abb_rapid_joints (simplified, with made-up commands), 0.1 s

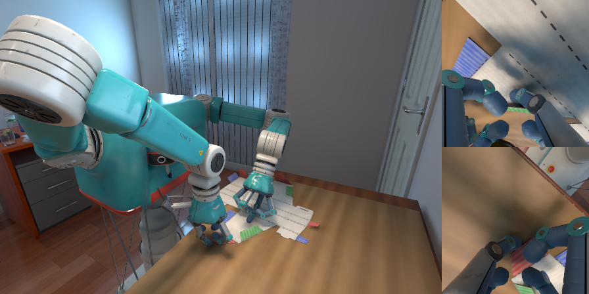R joints 122 52 -119 126 104 -50 3, 364 -164 822, 0 0 -100, 16 99 0, 6, tips 0 0 123, 19 0 91, 0 19 91, -19 0 91. L joints 81 33 -68 99 92 -64 -20, 417 -42 822, -8 -49 -87, 13 86 -50, 6, tips 0 0 123, 19 0 91, 0 -19 91, -19 0 91. Torso joints 317. Base. Camera 615 -522 1220, -48 81 -34, 87 50 -3
T_ROB_R: MoveAbsJ [122.4,52.2,-119.0,126.1,103.7,-50.5,2.5], v10, fine, tool0;
T_ROB_R: g_MoveTo 5.9;
T_ROB_R: Set_thumb [0.0,0.0,123.1];
T_ROB_R: Set_index [19.3,0.0,90.8];
T_ROB_R: Set_middle [0.0,19.3,91.0];
T_ROB_R: Set_ring [-19.4,0.0,91.1];
T_ROB_L: MoveAbsJ [80.8,32.6,-68.5,99.2,91.5,-64.0,-19.6], v10, fine, tool0;
T_ROB_L: g_MoveTo 6.0;
T_ROB_L: Set_thumb [0.0,0.2,123.1];
T_ROB_L: Set_index [19.2,0.0,91.2];
T_ROB_L: Set_middle [0.0,-19.2,91.0];
T_ROB_L: Set_ring [-19.2,0.0,91.2];
Set_torso [316.5];
Set_base [0.0,0.0,0.0];

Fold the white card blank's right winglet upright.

T_ROB_R: MoveAbsJ [121.7,51.9,-119.3,125.9,103.0,-50.0,2.6], v30, fine, tool0;
T_ROB_R: Set_thumb [0.0,-0.4,123.1];
T_ROB_R: Set_index [19.9,0.0,90.8];
T_ROB_R: Set_middle [0.0,19.8,91.1];
T_ROB_R: Set_ring [-19.9,0.0,90.8];
T_ROB_L: MoveAbsJ [79.9,32.3,-69.1,99.0,90.7,-63.4,-20.0], v60, fine, tool0;
T_ROB_L: g_MoveTo 5.9;
T_ROB_L: Set_thumb [0.0,0.0,123.0];
T_ROB_L: Set_index [19.4,0.0,91.3];
T_ROB_L: Set_middle [0.0,-19.2,91.4];
T_ROB_L: Set_ring [-19.4,0.0,91.3];
Set_base [0.1,0.0,0.0];
